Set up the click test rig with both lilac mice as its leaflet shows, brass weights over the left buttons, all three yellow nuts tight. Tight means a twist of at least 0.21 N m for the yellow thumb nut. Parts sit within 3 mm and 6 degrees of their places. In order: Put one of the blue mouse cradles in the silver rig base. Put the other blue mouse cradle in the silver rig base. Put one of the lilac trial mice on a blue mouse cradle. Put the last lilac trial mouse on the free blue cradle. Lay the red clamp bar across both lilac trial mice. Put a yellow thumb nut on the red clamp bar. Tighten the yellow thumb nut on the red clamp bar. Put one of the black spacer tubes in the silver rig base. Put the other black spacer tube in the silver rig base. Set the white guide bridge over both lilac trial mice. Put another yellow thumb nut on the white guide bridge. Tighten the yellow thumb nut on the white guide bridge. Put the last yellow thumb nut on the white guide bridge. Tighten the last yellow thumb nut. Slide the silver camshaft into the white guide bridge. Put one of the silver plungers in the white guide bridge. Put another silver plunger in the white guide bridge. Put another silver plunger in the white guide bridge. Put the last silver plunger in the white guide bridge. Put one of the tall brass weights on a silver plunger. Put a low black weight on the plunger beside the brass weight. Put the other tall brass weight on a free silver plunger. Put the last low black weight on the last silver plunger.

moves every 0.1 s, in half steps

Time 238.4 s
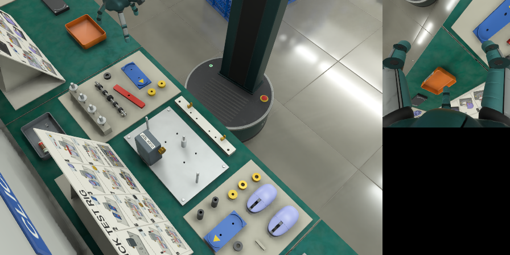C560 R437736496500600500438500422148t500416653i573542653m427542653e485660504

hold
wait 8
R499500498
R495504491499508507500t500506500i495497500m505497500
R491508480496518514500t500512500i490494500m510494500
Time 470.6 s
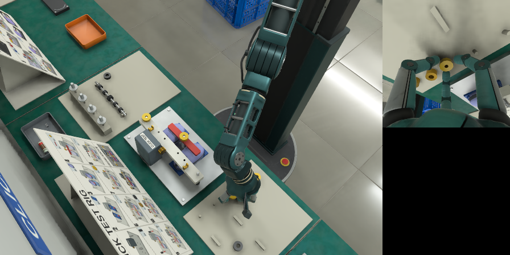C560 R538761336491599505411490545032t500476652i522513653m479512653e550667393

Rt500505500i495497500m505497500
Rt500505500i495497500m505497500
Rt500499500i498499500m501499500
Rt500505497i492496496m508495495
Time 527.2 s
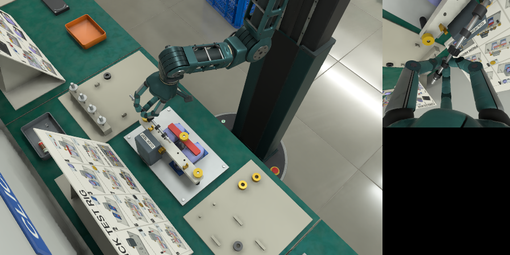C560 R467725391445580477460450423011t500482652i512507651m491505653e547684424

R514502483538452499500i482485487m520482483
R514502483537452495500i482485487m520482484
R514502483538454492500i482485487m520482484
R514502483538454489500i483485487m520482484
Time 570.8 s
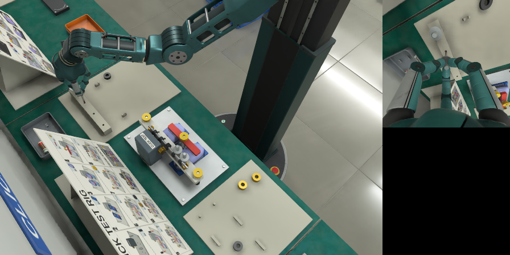C560 R410736419500600500598500479006t500489652i510506652m490506652e492687422

R500486500
hold
hold
R516496491500498500500
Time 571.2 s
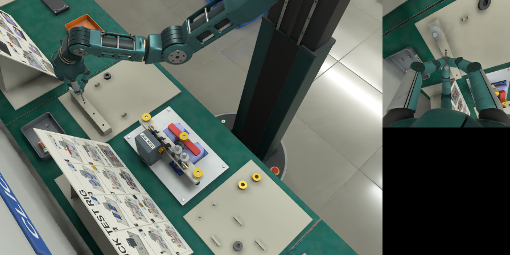C560 R410735419500600500598500479006t500489652i510506652m490506652e492686422

R534490482
R554486470501496502500
R570480462501494502500
R583478453501492502500
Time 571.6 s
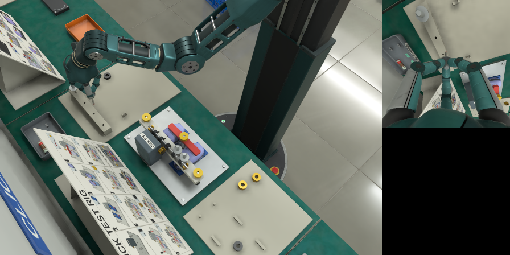C560 R423731412498600501598502483006t500489652i510506652m490506652e501695420

R589476451501490502500
R594476450501490502500
R594476450500490500500
R595474448500490500500
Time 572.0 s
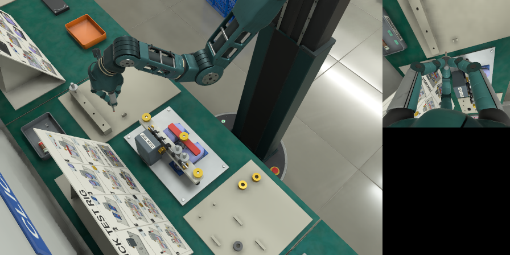C560 R443726401496600501599504490006t500489652i510506652m490506652e515703416

R595474448503488500500
R594476447503488500500
R592476448501490502500
R592476448500490500500
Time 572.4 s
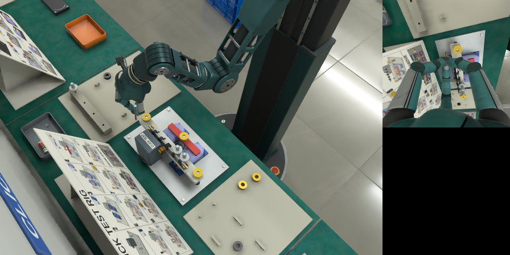C560 R464720390493600502600507499006t500489652i510506652m490506652e526708413

R595480448500490500500
R594490450500492500500
R585504452500492500500
R558526467
